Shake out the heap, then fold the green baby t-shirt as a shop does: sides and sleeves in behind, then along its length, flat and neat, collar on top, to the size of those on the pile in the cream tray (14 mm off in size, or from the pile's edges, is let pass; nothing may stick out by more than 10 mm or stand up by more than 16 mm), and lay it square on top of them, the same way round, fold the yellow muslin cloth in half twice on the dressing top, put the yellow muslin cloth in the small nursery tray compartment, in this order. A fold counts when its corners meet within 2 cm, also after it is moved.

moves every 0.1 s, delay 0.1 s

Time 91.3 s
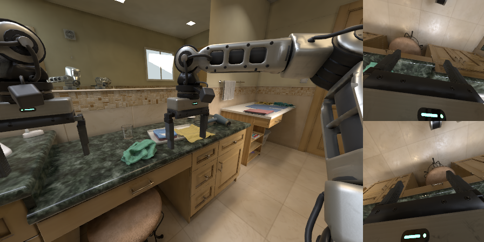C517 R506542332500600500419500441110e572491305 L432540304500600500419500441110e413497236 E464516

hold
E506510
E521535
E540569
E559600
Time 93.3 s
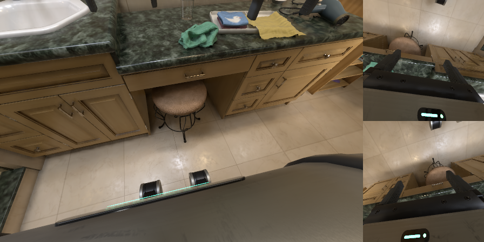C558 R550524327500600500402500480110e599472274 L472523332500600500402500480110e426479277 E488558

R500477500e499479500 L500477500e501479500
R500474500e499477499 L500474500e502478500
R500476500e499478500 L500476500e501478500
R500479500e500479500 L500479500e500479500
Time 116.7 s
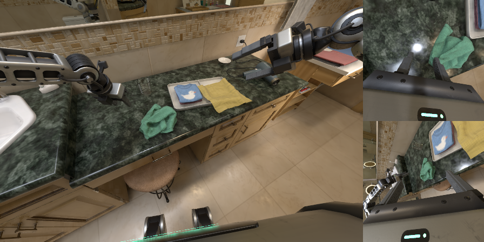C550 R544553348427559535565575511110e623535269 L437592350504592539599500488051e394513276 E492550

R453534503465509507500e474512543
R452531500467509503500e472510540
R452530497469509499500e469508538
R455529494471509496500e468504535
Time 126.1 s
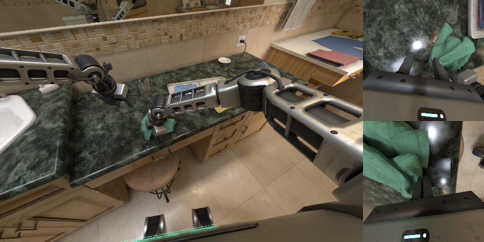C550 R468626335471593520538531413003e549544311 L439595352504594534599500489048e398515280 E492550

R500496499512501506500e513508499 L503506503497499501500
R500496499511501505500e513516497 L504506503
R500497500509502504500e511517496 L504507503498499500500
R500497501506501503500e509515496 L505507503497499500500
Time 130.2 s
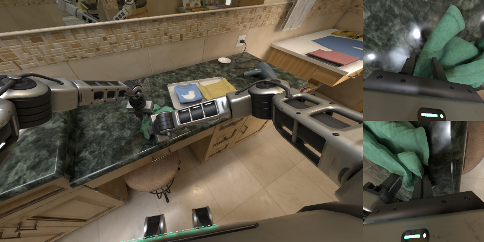C550 R468623335462583541532553421003e556551309 L453627359501599516600500495039e423539294 E492550

hold
L499503500500500500492
hold
L499503499
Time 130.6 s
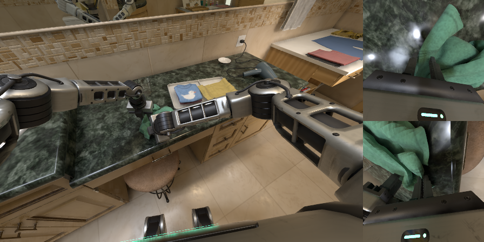C550 R468623335462583541532553421003e556551309 L454627359501599516600500494031e423539294 E492550

hold
L499503499499500501490
hold
hold
hold
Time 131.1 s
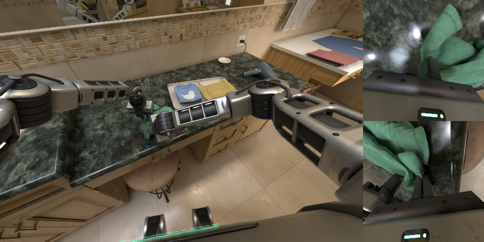C550 R468623335462583541532553421003e555551309 L454627359501599516600500494021e423539294 E492550

L499503499500500500490
hold
L499503500500500501497
hold
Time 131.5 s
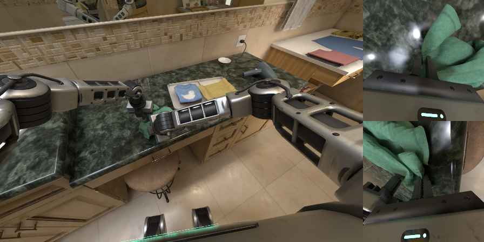C550 R468623335462583541532553421003e556551309 L454627359501599516600500494008e423539294 E492550

L499503499500500500503
hold
L499503499499500500496
hold
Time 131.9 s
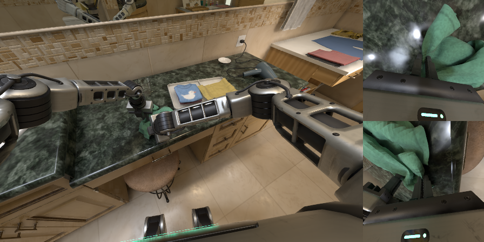C550 R468623335462583541532553421003e556551309 L453627359501599517600500494006e423539294 E492550

hold
hold
hold
L500504499500500500490
hold
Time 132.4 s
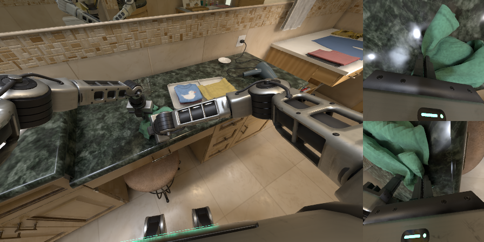C550 R468623335462583541532553421003e556551309 L453627359501599516600500494004e423539294 E492550

hold
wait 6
R501497501499501500500e502503499 L499499499500499500500
R502493501e506505498 L498494498500497500500
R502490501499501500500e506502499 L498490498500496500500
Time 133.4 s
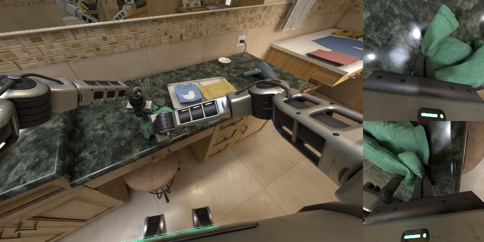C550 R468622335463584540531552420003e557552309 L453627358501599516600500495004e422538293 E492550

R502488501499501500500e505500500 L498486499500495499500
R502486502498501500500e506502499 L498484500501495499500
R503486502498501500500e507505498 L498483499501495499500
R504485502498501500500e506507497 L498482498500494499500
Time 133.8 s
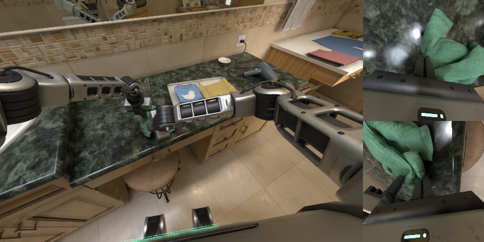C550 R469617335463585539530550419003e559553308 L453621358501598517600499502004e419533293 E492550

R503484501498502500500e505505498 L497482498500494499500
R503483502498502500500e504499500 L497481499500494499500e495483498
R503483502498502500500 L497480499501493499500e495482498
R504482503498501500500 L498480499501493499500e494485497
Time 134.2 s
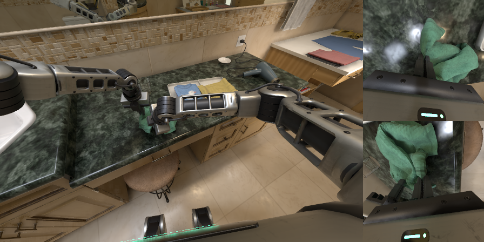C550 R471610336464586537528547416003e562553308 L451613357501598518599497511004e416526292 E492550

R504483502498501500500 L498481498501493499500
R503483503498502500500 L497481498500492499500
R503482503 L497480498501492498500
R504483503500501501500 L497481498501491498500
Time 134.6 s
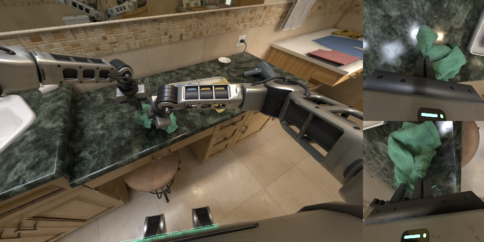C550 R472602337465587535526545415003e563549309 L450604356500598519597496522004e413520290 E492550

R504483504500502501500 L497481498501490498500
R504482504 L498481497502490498500
R504481504500502501500 L498481496503489498500
R504481505500502501500 L497480496503487498500
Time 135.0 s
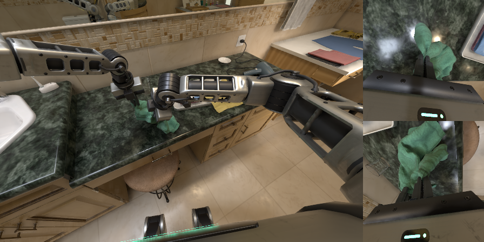C550 R474595338465587535524545414003e565546310 L449596355500598522593492536004e410515288 E492550

R505481506500502501500 L497479496503487497500
R505481506500502501500e504487502 L497480495503487497500
R504480506500502501500 L498480494504486497500
R504480506501502502500 L498479494504485497500
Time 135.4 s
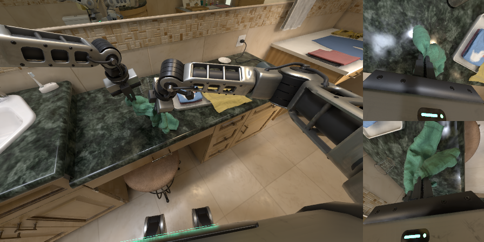C550 R476586341465586537521545413003e567541311 L448587353500596527584486553004e406509284 E492550

R505480506 L497479495504485496500
R505480506501501501500 L498479495504486496500
R504480506501501501500 L498480495504486496500
R503479506501502501500 L499480495505486496500
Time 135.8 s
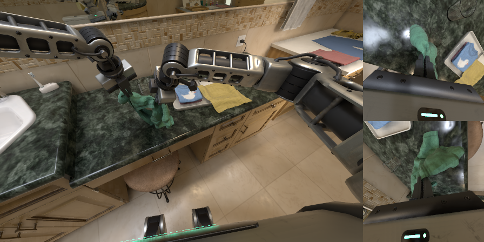C550 R478578343464585538518547414003e569538311 L447578351498594533570478568004e403503280 E492550

R503480505501501501500 L499479496505487496500
R503480505501501501500 L499479496504488496500
R504480504501501501500 L499480496504488496500
R503480504502501501500 L500480496504489497500e499486492
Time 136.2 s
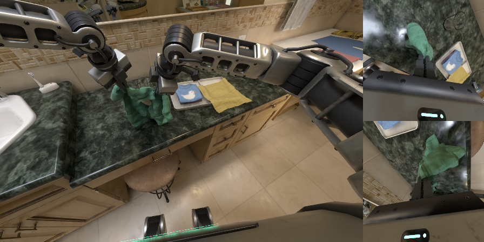C550 R479569346463584540516548414003e570534311 L447569349497592539554469578004e401499276 E492550

R502479504502500501500 L501479497504490497500
R503479503502500501500 L501479497504490497500
R503479503502500501500 L500479497505489496500
R502477503503500502500 L500477497505489496500
